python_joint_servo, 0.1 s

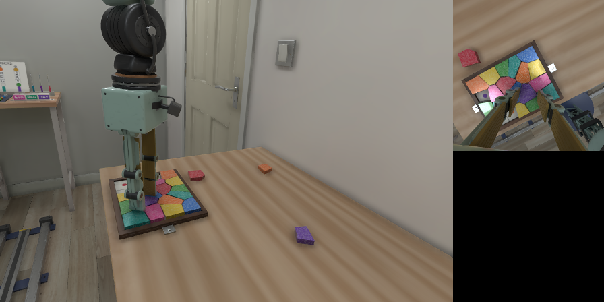R joints -24 39 130 1 11 60, 554 236 45, 0 0 -100, -59 -81 0, 51. Torso joints 154. Camera 470 -276 356, 47 81 -37, 88 -48 7
arm.servo_j([-0.422, 0.683, 2.274, 0.011, 0.187, 1.042])
arm.gripper.move(0.051)
torso.move(0.154)

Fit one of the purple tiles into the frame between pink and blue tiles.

arm.servo_j([-0.422, 0.683, 2.274, 0.011, 0.186, 1.042])
arm.gripper.move(0.061)
